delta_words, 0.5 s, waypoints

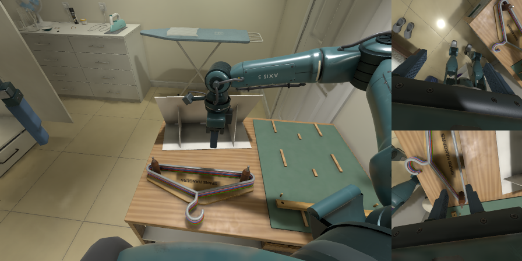R 58 411 397, 0 100 -4, 12 4 99, 35. L -293 193 170, 0 100 0, 91 0 41, 110. Base. Head -24 43. Camera 638, 0 68 73, 100 0 0

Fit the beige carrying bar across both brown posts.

R right 177 down 61 near 52 tipnear 9 tipleft 1 L right 0 B500500500 E501500
